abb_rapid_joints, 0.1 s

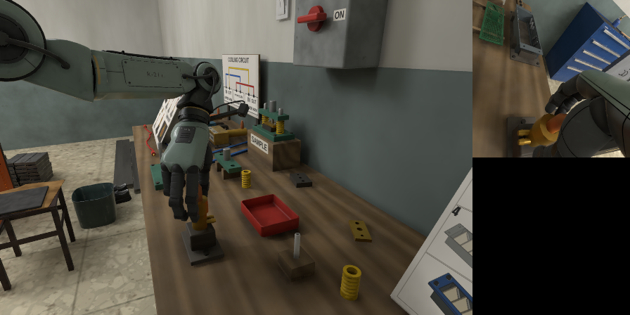R joints -42 32 51 -20 -114 145, 497 261 106, 0 0 -100, -28 -96 0, 57, tips 20 18 149, 31 94 150, 8 94 150, -13 48 80. Torso joints 827. Camera 562 -252 396, 4 93 -35, 100 -5 -3
MoveAbsJ [-41.6,31.9,50.6,-20.4,-113.9,144.9], vmax, fine, tool0;
g_MoveTo 57.2;
Set_thumb [19.5,18.1,148.8];
Set_index [30.7,94.5,149.9];
Set_middle [8.1,94.4,149.9];
Set_ring [-13.1,48.3,80.2];
Set_torso [827.1];

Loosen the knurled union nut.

MoveAbsJ [-41.6,31.4,51.8,-20.5,-113.9,144.3], vmax, fine, tool0;
g_MoveTo 47.9;
Set_thumb [19.5,23.1,148.8];
Set_index [30.7,89.5,149.9];
Set_middle [8.1,89.3,149.9];
Set_ring [-13.1,48.3,80.3];
